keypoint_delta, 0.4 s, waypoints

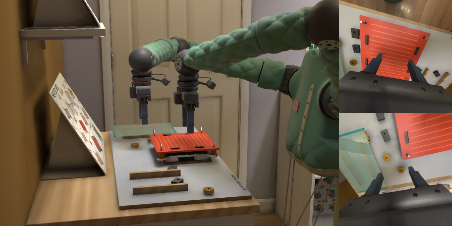R -97 386 1545, 1 100 1, 16 1 -99, 69. L 56 384 1426, 0 100 0, 16 0 -99, 70. Base. Camera 501, 0 23 97, 100 1 0

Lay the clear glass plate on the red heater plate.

R469500476498500500498500500 L501500505502500502502500502 B500500500
